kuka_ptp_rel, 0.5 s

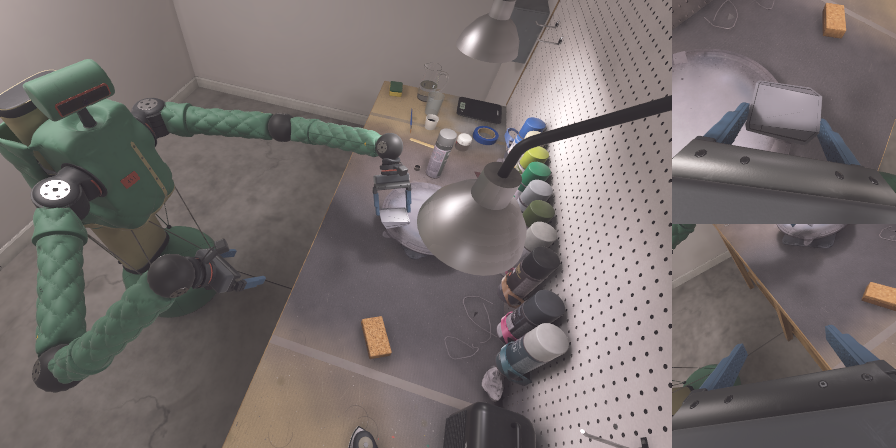R joints 73 52 -35 99 -79 88 -21, 806 -321 221, 33 65 -69, 91 -42 5, 110. L joints 91 16 -60 42 -87 76 -44, 1130 77 129, 32 -59 -74, -91 -40 -8, 93. Torso joints 461. Camera 1128 -676 985, -15 59 -80, 95 31 5

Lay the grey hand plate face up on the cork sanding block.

R: PTP_REL {A1 4.79, A2 -11.42, A3 -4.90, A4 -14.60, A5 -3.16, A6 2.20, A7 -14.01}
L: PTP_REL {A1 -0.15, A2 -2.78, A3 0.42, A4 2.48, A5 2.05, A6 1.90, A7 -4.65}
L: GRIP(83.0)
